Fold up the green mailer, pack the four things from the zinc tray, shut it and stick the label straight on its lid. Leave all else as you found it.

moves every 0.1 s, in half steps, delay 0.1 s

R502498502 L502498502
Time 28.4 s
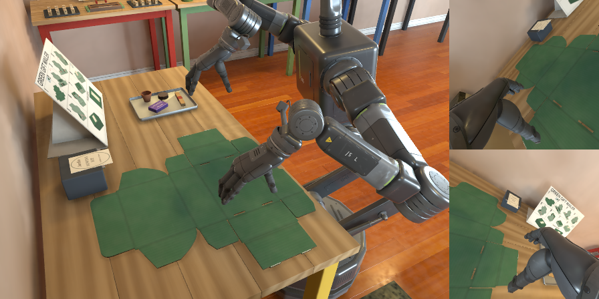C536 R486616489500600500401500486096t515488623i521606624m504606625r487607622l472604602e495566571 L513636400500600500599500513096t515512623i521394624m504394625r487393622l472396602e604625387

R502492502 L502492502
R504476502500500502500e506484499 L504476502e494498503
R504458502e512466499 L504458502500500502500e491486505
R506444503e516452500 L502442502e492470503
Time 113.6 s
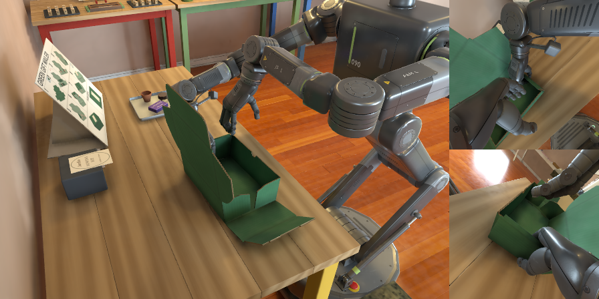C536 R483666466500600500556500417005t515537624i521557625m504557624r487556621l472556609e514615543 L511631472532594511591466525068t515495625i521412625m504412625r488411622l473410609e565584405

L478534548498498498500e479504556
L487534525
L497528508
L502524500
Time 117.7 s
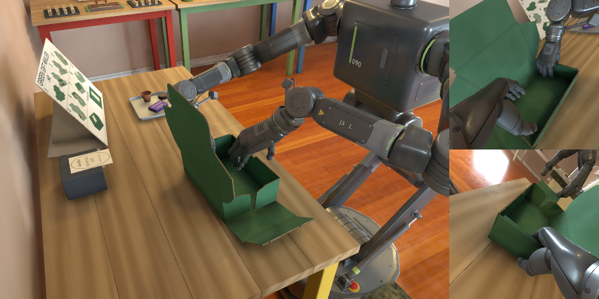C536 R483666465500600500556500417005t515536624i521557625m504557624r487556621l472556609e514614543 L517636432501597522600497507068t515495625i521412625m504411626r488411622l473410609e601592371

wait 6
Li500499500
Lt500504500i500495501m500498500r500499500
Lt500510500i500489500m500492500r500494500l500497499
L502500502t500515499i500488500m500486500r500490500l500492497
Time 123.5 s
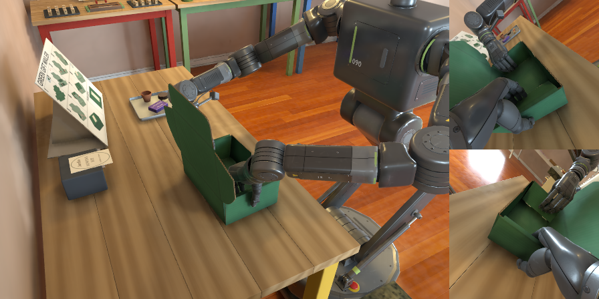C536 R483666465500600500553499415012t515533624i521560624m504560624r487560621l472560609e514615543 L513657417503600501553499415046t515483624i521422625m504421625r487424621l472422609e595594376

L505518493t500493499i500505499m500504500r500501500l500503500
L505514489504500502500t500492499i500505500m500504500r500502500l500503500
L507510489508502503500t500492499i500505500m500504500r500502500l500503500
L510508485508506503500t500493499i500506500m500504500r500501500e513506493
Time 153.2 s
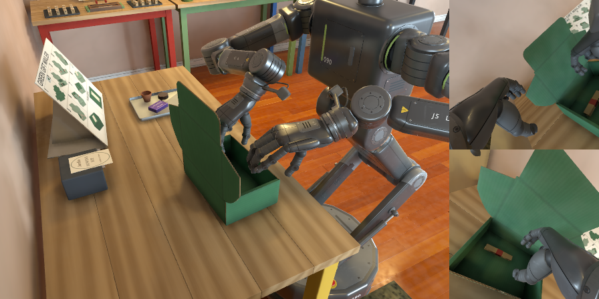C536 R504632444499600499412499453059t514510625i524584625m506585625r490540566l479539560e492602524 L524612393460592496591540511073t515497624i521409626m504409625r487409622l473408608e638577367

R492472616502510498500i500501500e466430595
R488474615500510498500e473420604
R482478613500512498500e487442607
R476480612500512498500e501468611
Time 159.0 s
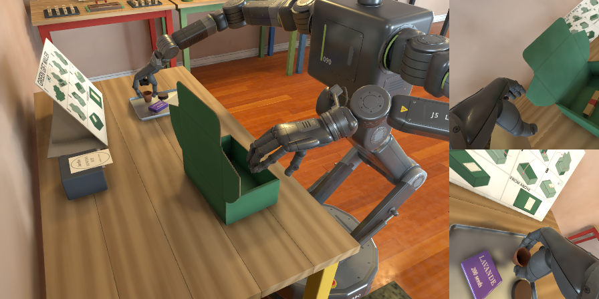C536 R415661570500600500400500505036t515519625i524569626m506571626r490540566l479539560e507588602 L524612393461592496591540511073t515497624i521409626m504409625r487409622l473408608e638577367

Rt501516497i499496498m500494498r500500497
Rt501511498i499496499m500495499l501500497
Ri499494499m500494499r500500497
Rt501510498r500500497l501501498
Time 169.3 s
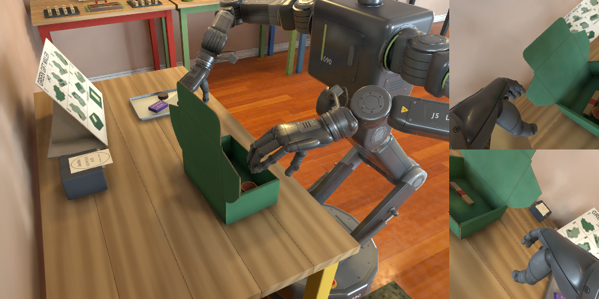C536 R472639505500600500430500428062t515508624i524585626m506585625r490540566l478539560e505585600 L524612393460592496591540511073t515497624i521409626m504409625r487409622l473408608e638577367

R444502600500520500500
R444502598502520500500
R444502598502520500500
R442502598500520500500
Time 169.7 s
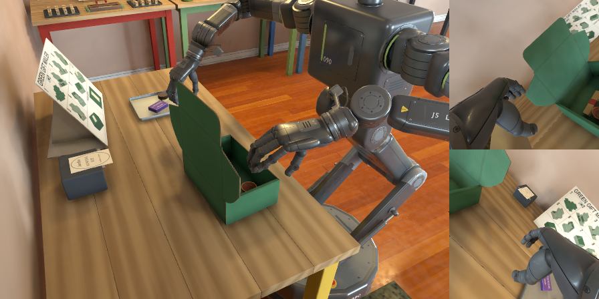C536 R461640525500600500421500439062t515508624i524585626m506585625r490540566l478539560e515581610 L524612393460592496591540511073t515497624i521409626m504409625r487409622l473408608e638577367

R444502596500520502500
R444502598500520502500
R444502600500520500500
R444502598500520500500
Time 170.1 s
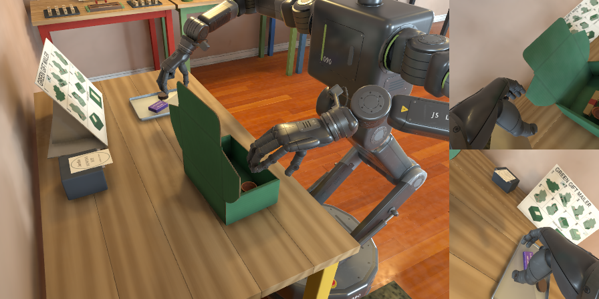C536 R449640545500600500413500450062t515508624i524585626m506585625r490540566l478539560e522578615 L524612393460592496591540511073t515497624i521409626m504409625r487409622l473408608e638577367

R444502596502520500500
R444502596502520500500
R447506590500518500500
R454516579500516500500
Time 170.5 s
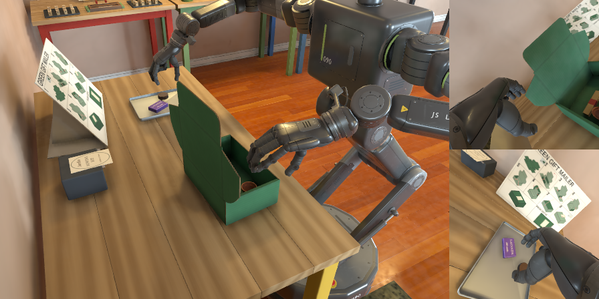C536 R438641566500600500407500463062t515508624i524585626m506585625r490540566l478539560e524577616 L524612393460592496591540511073t515497624i521409626m504409625r487409622l473408608e638577367

R467534556502512500500
R482558530
R495556507
R500532500
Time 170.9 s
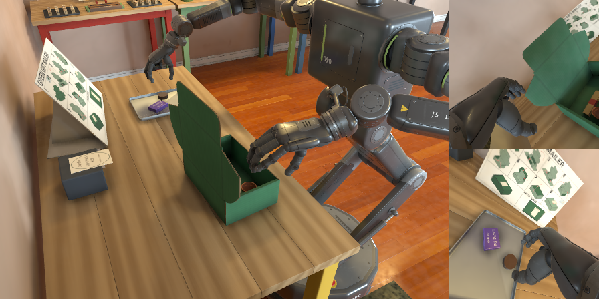C536 R430648578501600500404501471062t515508624i524585626m506585625r490540566l478539560e522578615 L524612393460592496591540511073t515497624i521409626m504409625r487409622l473408608e638577367

hold
hold
R502498498
hold
R500500498
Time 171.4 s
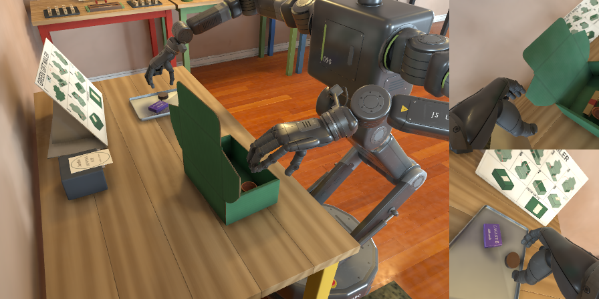C536 R430652578500600500404500471062t515508624i524585626m506585625r490540566l478539560e521579615 L524612393460592496591540511073t515497624i521409626m504409625r487409622l473408608e638577368

R500500496
hold
R500498496
hold
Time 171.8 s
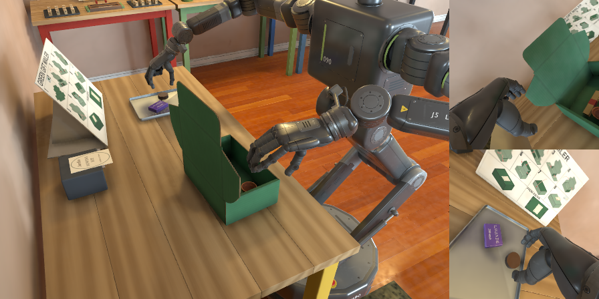C536 R430652578500600500404500471062t515508624i524585626m506585625r490540566l478539560e521579615 L524612393460592496591540511073t515497624i521409626m504409625r487409622l473408608e638577368

hold
R500514500500490500500
R500532502500480500500
R500542504500476500500
R500538504500480502500
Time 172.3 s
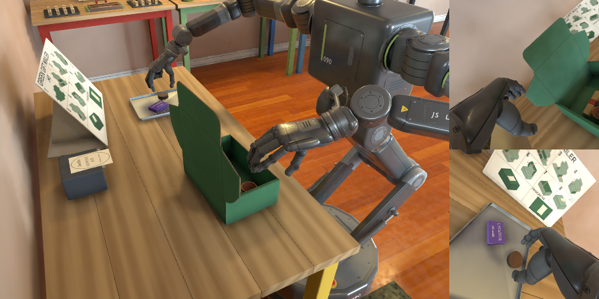C536 R430657578500600500407501463062t515508624i524585626m506585625r490540566l478539560e520580614 L524612393460592496591540511073t515497624i521409626m504409625r487409622l473408608e638577368

R500532502500486502500
R500526500t500503500i500498500m500497500
R500520498t500505500i500496500m500495500
R500514498i500496500m500495500
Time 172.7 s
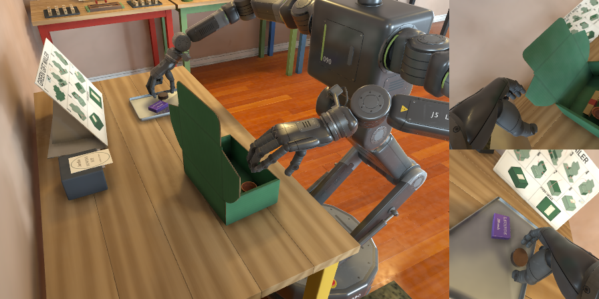C536 R430663579500600500411500455060t515509624i524584626m506584625r490540566l478539560e519583613 L524612393460592496591540511073t515497624i521409626m504409625r487409622l473408608e638577368

Rt500505500i500495500m500495500
Rt500504500i500495500m500495500
Rt500504500i500495500m500495500
Rt500504500i500495500m500495500
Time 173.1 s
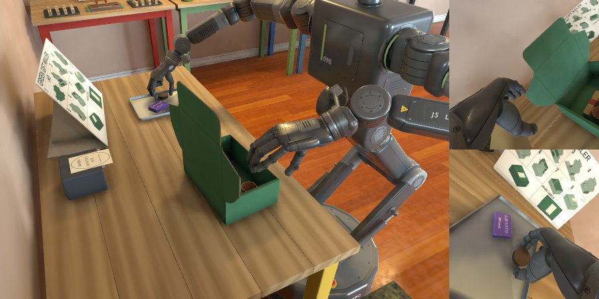C536 R430665578500600500411500455048t515515625i524578626m506577625r490540566l478539560e518584612 L524612393460592496591540511073t515497624i521409626m504409625r487409622l473408608e638577367

Rt500504500i500494500m500495500
Rt500504500i500494500m500495500
Rt500504500i500494500m500495500
Rt500499500i500494500m500501500
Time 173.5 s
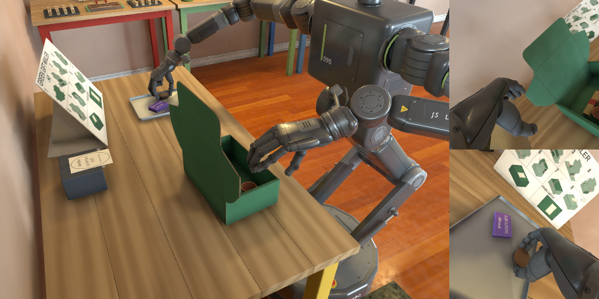C536 R430665578500600500411500455039t515518625i524572626m506573626r490540566l478539560e518584612 L524612393460592496591540511073t515497624i521409626m504409625r487409622l473408608e638577367

Rt500506499i500497499m500498499
Rt500512498i499496499m500496498r500500497l501500498
Rt501516497i499496498m500494498
Rt501511498i499496499m500495499r500500497l501500497
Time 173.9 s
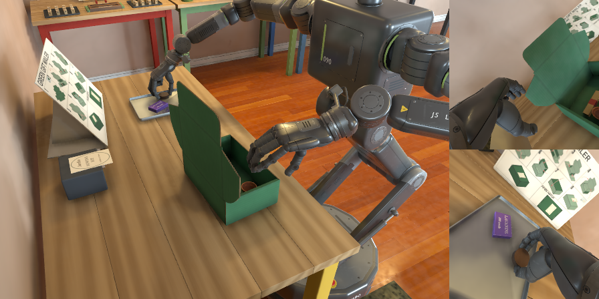C536 R430665578500600500411500455037t515519624i524571626m506572625r490540565l479539559e518584612 L524612393460592496591540511073t515497624i521409626m504409625r487409622l473408608e638577367

Rt501511498i499494499m500494499r500500497
Rr500500497l501500498
Rr500500497l500500498
hold
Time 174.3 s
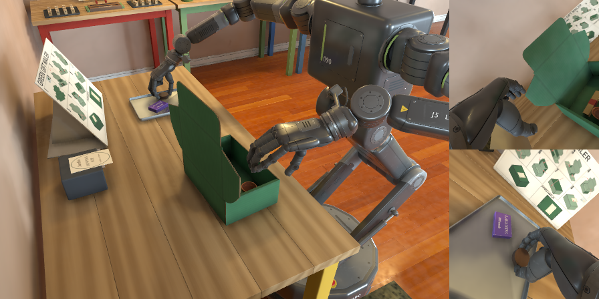C536 R430665578500600500411500455037t515519624i524571626m506572625r490540561l479540555e518584612 L524612393460592496591540511073t515497624i521409626m504409625r487409622l473408608e638577368

R502496498t501512498r500501497l500500498
R502482498l500501498
R500462500t501513498i499493498m500493498r500501498l500501498
R500432498r500501498l500501498
R503412492l500501498
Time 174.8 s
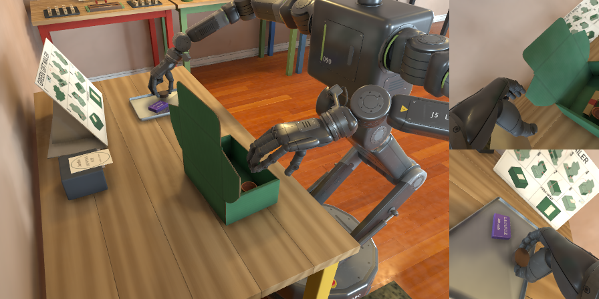C536 R430662578500600500411500455037t515519624i524571626m506572625r490541558l479540553e519582613 L524612393461592496591540511073t515497624i521409626m504409625r487409622l473408608e638577368

R515416474500504500500t501514498r499501499
R528434451500510498500r499501499l500501499
R543462425500516498500t501515497
R549480407500518500500t501516497i499493499m500493498r500502499
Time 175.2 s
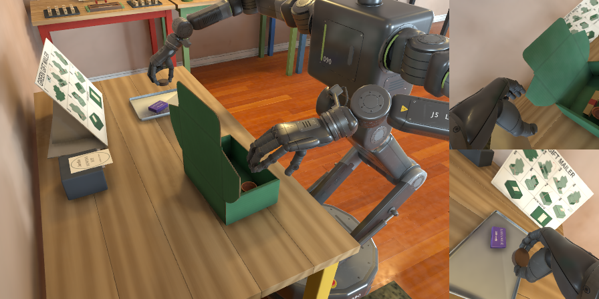C536 R433646574500600500409500458037t515519624i524570625m506571625r490542556l478541551e523578616 L524612393460592496591540511073t515497624i521409626m504409625r487409622l473408608e638577367

R556492400500520500500
R556492400500520500500
R556492400498520500500
R557492398498520500500
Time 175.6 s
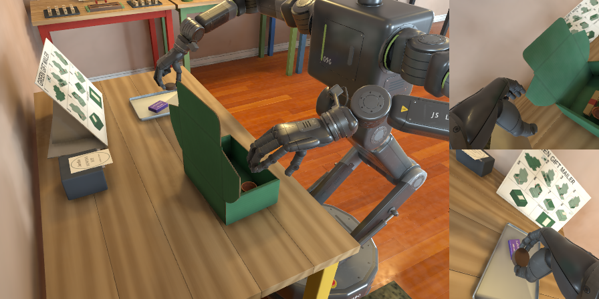C536 R444643555500600501404500470037t515519624i524571626m506572625r490543556l478542551e523578616 L524612393461592496591540511073t515497624i521409626m504409625r487409622l473408608e638577367

R557492398500522500500
R557492398500522498500e445528455
R555492398500522498500
R554490400500520500500
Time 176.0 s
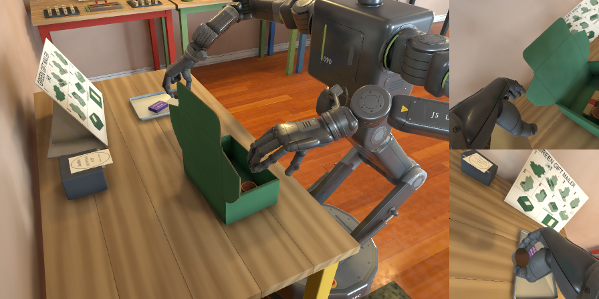C536 R456642534500600500401500485037t515519624i524570626m506572625r490543556l478542551e514583609 L524612393461592496591540511073t515497624i521409626m504409625r487409622l473408608e638577367

R559492398500520500500
R558492400500520500500
R556492400500520498500e436540394
R556492400500520498500e442534380
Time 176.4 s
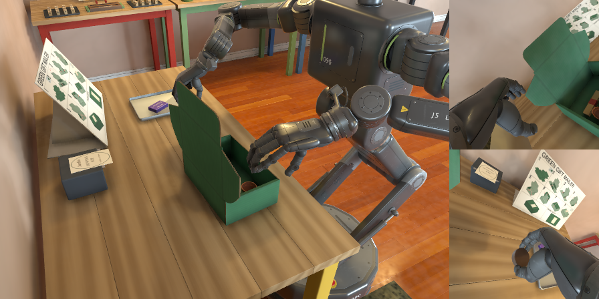C536 R467640514499600500400499499037t515519624i524570626m506572625r490543556l478542551e501592593 L524612393461592496591540511073t515497624i521409626m504409625r487409622l473408608e638577367

R556492402500520500500e451532371
R556494402500520500500e458520364
R558494400500520500500e461494358
R556492400500520500500e469468357
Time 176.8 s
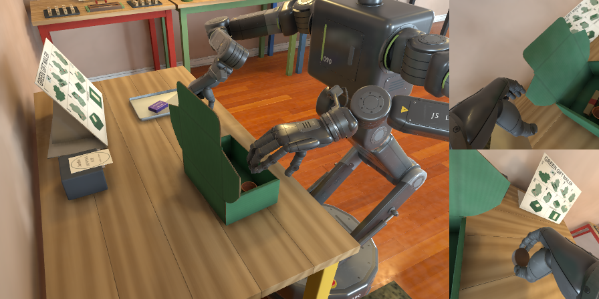C536 R479639493500600500401500513037t515519624i524570626m506572625r490543556l478542551e490598568 L524613393461592496591540511073t515497624i521409626m504409625r487409622l473408608e638577367

R556490402500520500500e479450356
R556490402500522498500e493442356
R558492404500522498500e507442360
R558490402500520500500e520444363
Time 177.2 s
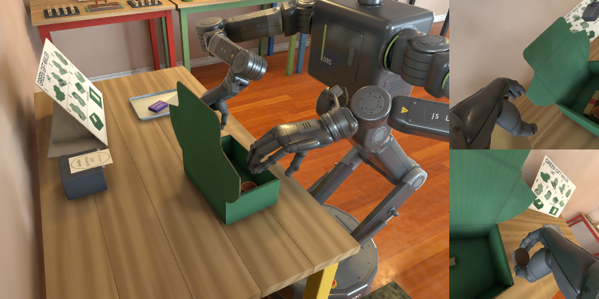C536 R490638473500600500404500528037t515519624i524570626m506572625r490543556l478542551e486589539 L524612393461592496591540511073t515497624i521409626m504409625r487409622l473408608e638577367

R558492400498520500500e534442367
R556492404498520500500e545456377
R553502414498518500500e549484395
R545514429500514498500
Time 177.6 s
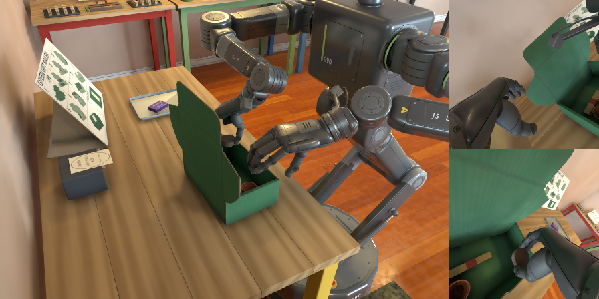C536 R501636452499600500409499541037t515519624i524570626m506572625r490543556l478542551e492578512 L524612393460592496591540511073t515497624i521409626m504409625r487409622l473408608e638577367

R527512459500508498500
R510504485
hold
R500498504498500500500
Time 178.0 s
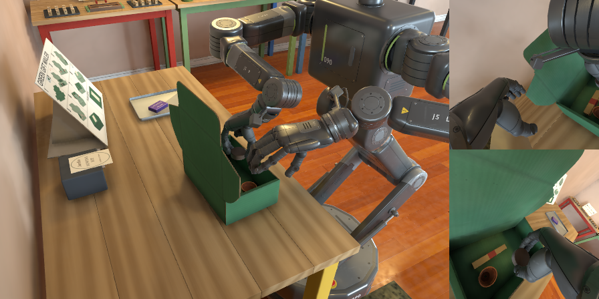C536 R508639442500600501412500548037t515519624i524570626m506572625r490543556l478542551e498580500 L524612393460592496591540511073t515497624i521409626m504409625r487409622l473408608e638577367

hold
hold
R500532502
R500568502
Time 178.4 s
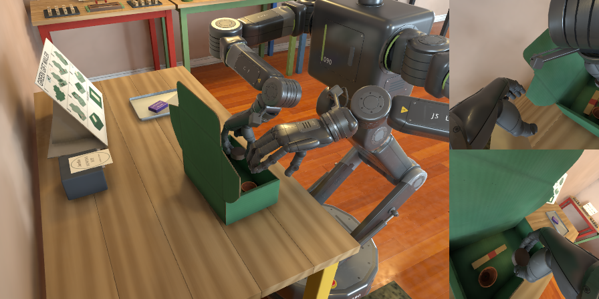C536 R507639442500600500412500548037t515519624i524570626m506572625r490543556l478542551e498580501 L524612393460592496591540511073t515497624i521409626m504409625r487409622l473408608e638577367

R500588502e510564499
R500582502e514578502
R502576504e515580506
R502564504e517570506
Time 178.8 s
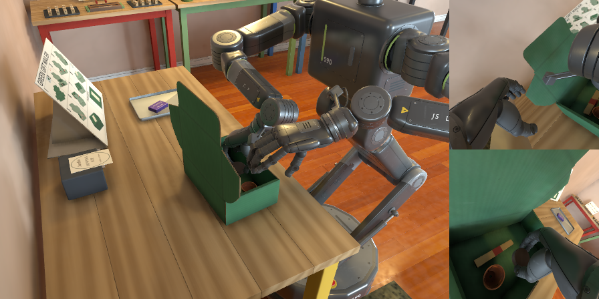C536 R507654442501600500412500548037t515519624i524570626m506572625r490543556l478542551e500591501 L524612393461592496591540511073t515497624i521409626m504409625r487409622l473408608e638577367

R500546502e515550506
R502528502t502512498i499494499m500494498e512532503
R502512502t501504500i500498500m500498500e506516501
Rt500499500i500501500m500501500
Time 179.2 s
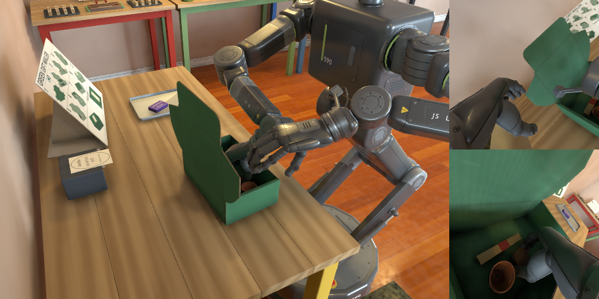C536 R507664442500600500412500548037t515519624i524571626m506572625r490543556l478542551e503602502 L524612393460592496591540511073t515497624i521409626m504409625r487409622l473408608e638577367

R500500502t499499500i500501500m500502500
Rt499499500i500502500m500502500
Rt500498500i500503500m500503500
Rt500495500i500507500m500506500r500499501l500499501
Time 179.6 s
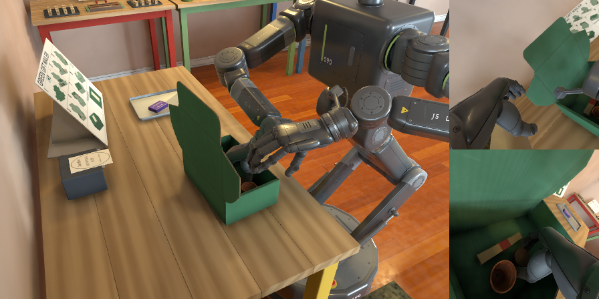C536 R507665442500600500412500548041t515517625i524572626m506573625r490543556l478542551e503603502 L524612393460592496591540511073t515497624i521409626m504409625r487409622l473408608e638577367

Rt500493500i500510500m500508500r500499502l500500503
Rt500495500r500498506l500499504
Rt500498500i500504500r500499504l501497504
Rr500498506l501498505
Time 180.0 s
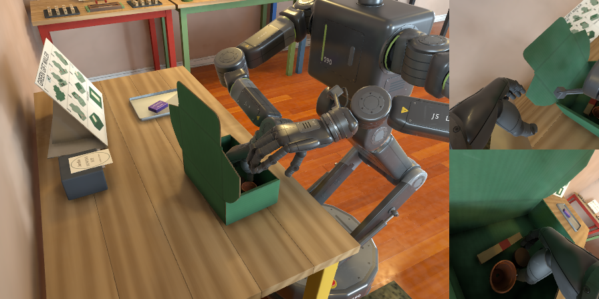C536 R507665442500600500412500548055t515511625i524581626m506581625r490542558l478541553e503603502 L524612393460592496591540511073t515497624i521409626m504409625r487409622l473408608e638577367

Rr500499505l500500503
Rl500501503
Rl500500502
Rr500500501
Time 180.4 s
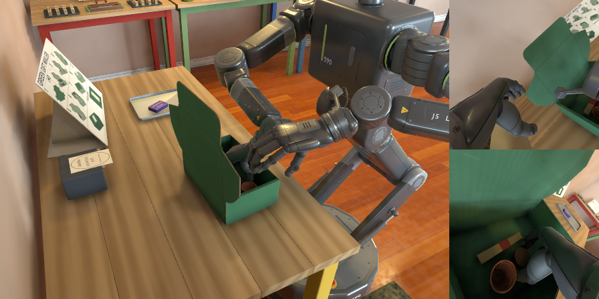C536 R507665442500600500412500548056t515511625i524582626m506582625r490540565l478540558e503603502 L524612393460592496591540511073t515497624i521409626m504409625r487409622l473408608e638577367

Rr500500501
Rl501500500
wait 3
R500496504
R499496506
hold
hold
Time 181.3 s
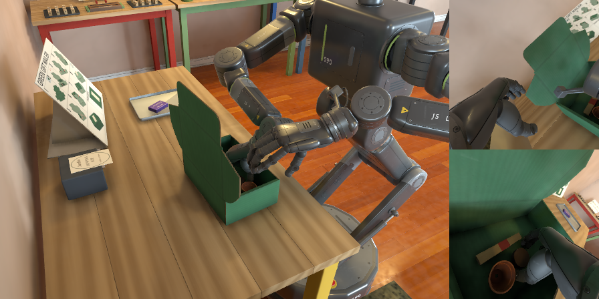C536 R507665443500600500412500548056t515511625i524582626m506582625r490540566l479539559e502603503 L524612393460592496591540511073t515497624i521409626m504409625r487409622l473408608e638577367

hold
R500480502
R500458502
R500428502e487456494
R502410504e481426492
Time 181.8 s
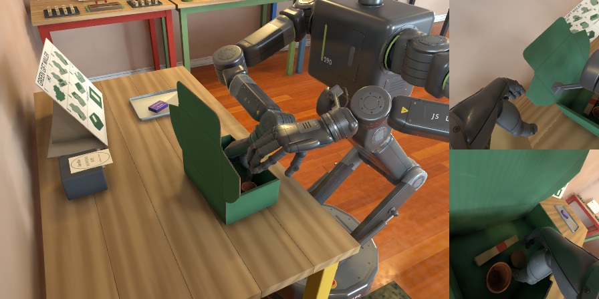C536 R507660443500600500412500548056t515511625i524582626m506582625r490540566l479539559e502602503 L524612393460592496591540511073t515497624i521409626m504409625r487409622l473408608e638577367

R495402509e478408495
R488406519t500497500i500503500m500503500e477406507
R473428539t500496500i500504500m500504500e470414531
R461452558m500504500e466418550
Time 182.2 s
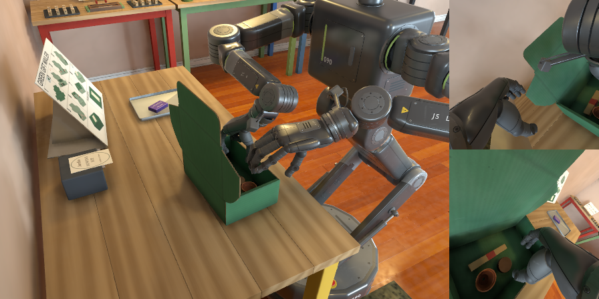C536 R506641445500600500412500548058t515510625i524584626m506583625r490540566l479539559e497585503 L524612393460592496591540511073t515497624i521409626m504409625r487409622l473408608e638577367

R446478578500502500500e466418564
R441492590e466436581
R436500595500502500500e467474593
R436504597502502500500
